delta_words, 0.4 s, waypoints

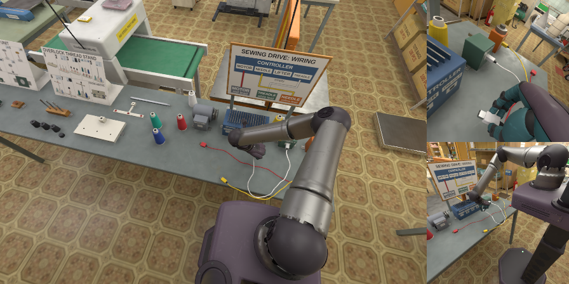R 219 877 448, 3 98 18, 99 0 -14, 12, tips 15 32 124, 24 59 126, 7 60 125, -10 42 56, -22 41 51. Base. Camera 953, 0 86 50, 100 0 0

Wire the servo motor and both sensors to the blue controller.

R right 16 up 2 away 1 cw 5 close 12t503525490i497485494m499489495r500500500l501499501 B500500500
